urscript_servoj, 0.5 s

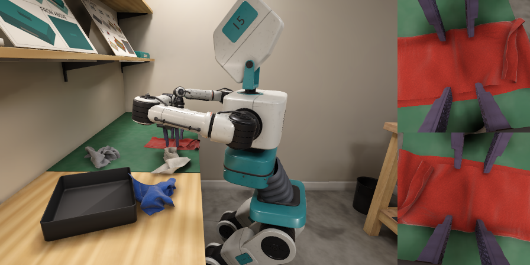R joints 88 44 -82 87 -77 89 -63, 498 -184 26, -8 26 -96, 95 30 1, 42. L joints 98 12 -95 90 -83 69 5, 465 -74 26, 9 -29 -95, -95 -30 0, 42. Torso joints 221. Base. Camera -83 875 443, 37 -88 -31, -92 -39 2
servoj([1.5401, 0.7652, -1.4355, 1.5241, -1.3516, 1.5552, -1.1077]) # right
rq_move(172) # right
servoj([1.7148, 0.2180, -1.6642, 1.5698, -1.4525, 1.1989, 0.0822]) # left
rq_move(171) # left
set_torso([0.221])
set_base([0.000, 0.000, 0.0000])

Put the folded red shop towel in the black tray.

servoj([1.5318, 0.7647, -1.4380, 1.5222, -1.3555, 1.5488, -1.1115]) # right
servoj([1.7081, 0.2146, -1.6696, 1.5678, -1.4599, 1.1926, 0.0839]) # left
set_base([0.000, 0.000, 0.0003])
